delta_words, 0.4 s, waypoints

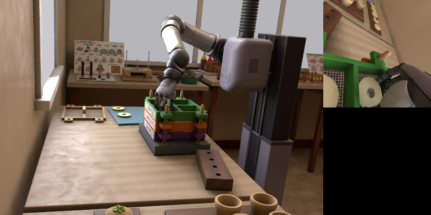R 35 302 1089, 0 100 0, -49 0 -87, 36, tips 13 6 105, 12 72 105, 5 37 57, -8 35 50. Base. Camera 420, 2 25 97, 100 -7 0

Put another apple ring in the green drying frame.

R right 0 open 5t500497500i500503500m500500504r500499504 B500500500
